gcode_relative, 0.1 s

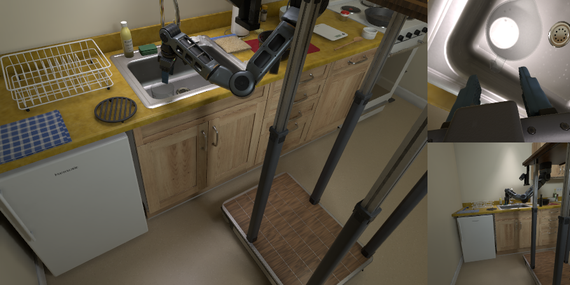R 622 469 990, 21 3 -98, 68 -72 13, 56. Camera -497 946 1723, 60 -40 -69, -53 -85 4

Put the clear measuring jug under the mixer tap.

G91 G1 X-1.2 Y0.1 Z-13.8 A1.2 B0.8 C-7.0 S56.0
